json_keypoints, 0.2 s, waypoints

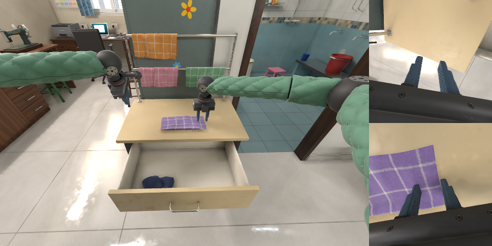R 829 -100 831, 0 1 -100, 6 -100 -1, 37. L 776 275 993, 39 1 -92, -92 -3 -39, 30. Base. Head 0 39. Camera 149 2 1361, 77 0 -64, 0 -100 0
{"right": {"points": [829.2, -101.6, 950.8, 827.4, -71.3, 831.2, 831.0, -128.6, 830.4]}, "left": {"points": [729.3, 273.4, 1103.2, 753.1, 274.5, 982.9, 799.3, 275.8, 1002.6]}, "base": [0.0, 0.0, 0.000], "head": [0.002, 0.680]}

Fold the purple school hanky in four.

{"right": {"points": [829.5, -97.6, 956.4, 827.6, -64.8, 836.6, 831.6, -128.8, 836.2]}, "left": {"points": [729.5, 273.3, 1102.8, 753.3, 274.3, 982.6, 799.5, 275.7, 1002.2]}, "base": [-0.1, 0.1, 0.000]}
